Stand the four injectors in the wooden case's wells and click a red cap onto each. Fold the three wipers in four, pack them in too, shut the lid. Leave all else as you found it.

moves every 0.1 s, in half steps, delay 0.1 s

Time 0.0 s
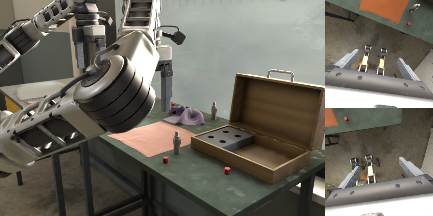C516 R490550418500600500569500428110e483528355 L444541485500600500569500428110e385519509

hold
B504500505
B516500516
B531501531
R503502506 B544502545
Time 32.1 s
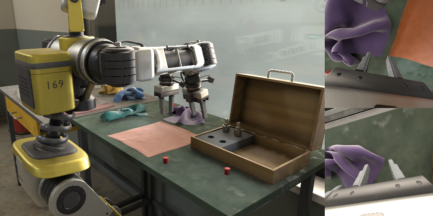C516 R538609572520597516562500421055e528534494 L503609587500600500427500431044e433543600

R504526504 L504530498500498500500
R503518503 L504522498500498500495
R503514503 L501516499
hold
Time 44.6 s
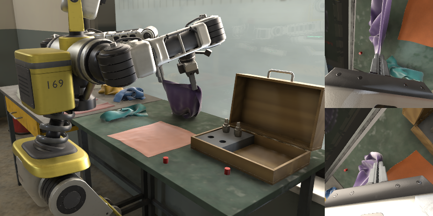C516 R531573567525594523512521403003e533512484 L497571598525596515424528442002e414527606

R515456481502508489500 L485454525513494495500
R516454480502506489500 L485454525513494495500
R516452480500506489500 L484454523513494495500e482476499
R518452478500508489500 L483452525513494495500
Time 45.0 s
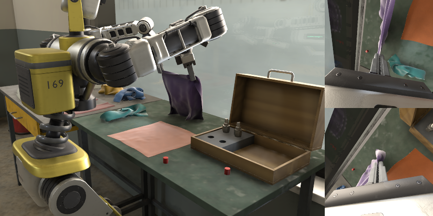C516 R530562566530591528510527404003e532506481 L497560599532593519426537443002e411523606

R518452478501508487500 L484454526513494495500
R519450477501506487500 L483454528514494497500
R519450477501506487500 L483452528514492497500
R519450477500508489500e492466479 L481454529514492497500
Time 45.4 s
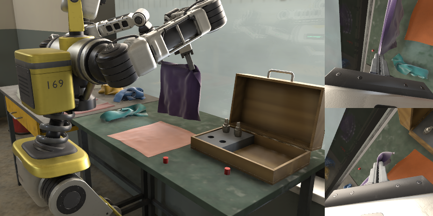C516 R528550565535588533509531406003e531500478 L497549599539589524429545446002e409520606

R519452477500508489500 L481454532514492494500
R517452475500508489500 L481454532513490495500
R520458475500508489500 L481460532513490498500
R523464475497506489500 L483468533513490498500
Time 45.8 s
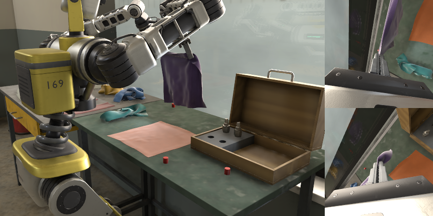C516 R527538564540584537508537407003e529494475 L496538600546584528433554449002e407517606

R525474476495506490500 L483476533511490500500
R525482476 L481484532
R526492478493506493500 L481494532507488504500
R526500478493506493500 L483500533
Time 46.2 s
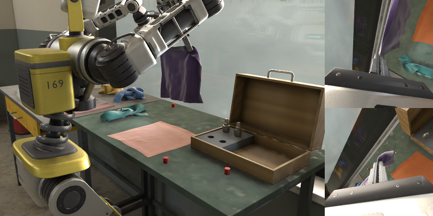C516 R526533563542582538509538408004e528492474 L496534600549582530434557451002e407516606

R526502478
hold
hold
hold
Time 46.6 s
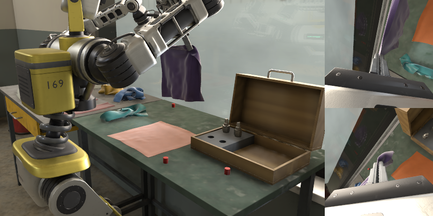C516 R526533563543582539509539408004e528492474 L496534600549582530435557451002e407516606

hold
hold
hold
hold
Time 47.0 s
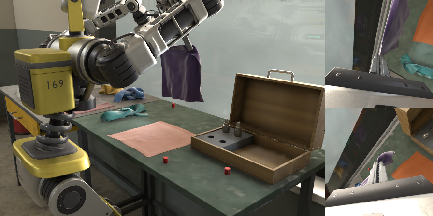C516 R526533563543582539509539408004e528492474 L496534600549582530435557451002e407516606

L483504530
R521504486 L488504525
R514504494 L494504519
R508504500 L498504511
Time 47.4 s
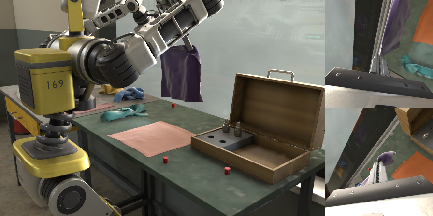C516 R526533564543582538508538408003e527492476 L497534600548582531435557450002e408516605

R504502501 L502502504
R503502500 L503502503
hold
hold
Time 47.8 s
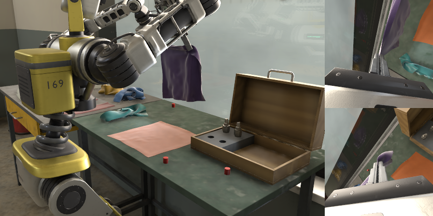C516 R526534564545582535507536407003e526492477 L498534599546582534435557449002e410515605

hold
hold
hold
hold
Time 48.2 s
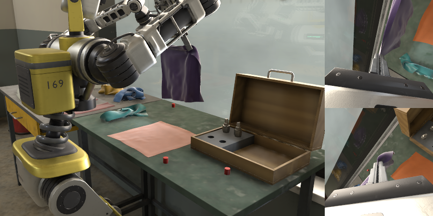C516 R526534564545582535507536407003e526492477 L498534599546582534435557449002e410515605

hold
hold
hold
hold
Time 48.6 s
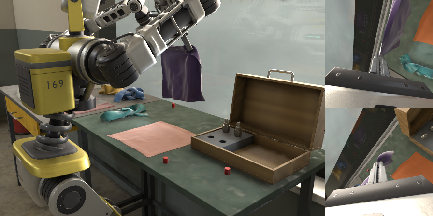C516 R526534564545582535507536407003e526492477 L498534599546582534435557449002e410515605

hold
hold
hold
hold
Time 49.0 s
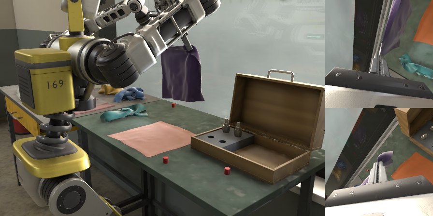C516 R526534564545582535507536407003e526492477 L498534599546582534435557449002e410515605

hold
hold
hold
hold
hold
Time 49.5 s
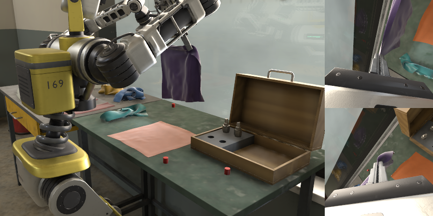C516 R526534564545582535507536407003e526492477 L498534599546582534435557449002e410515605

hold
hold
hold
R510502504500500497500 L505502510503498500500
R519504509501500496500 L513504515506498497500e501496499
